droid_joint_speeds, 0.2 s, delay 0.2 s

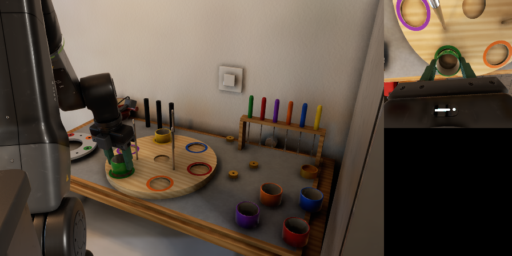R joints 5 23 114 -10 35 43, 423 -120 66, 13 -11 -99, -65 -76 0, 53. Torso joints 462. Base. Camera -337 -146 511, 88 -21 -42, -23 -97 -1

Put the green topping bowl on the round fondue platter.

[0.00, 0.06, 0.02, -0.02, -0.08, 0.02, 0.56, 0.000, 0.000, 0.000, 0.00]
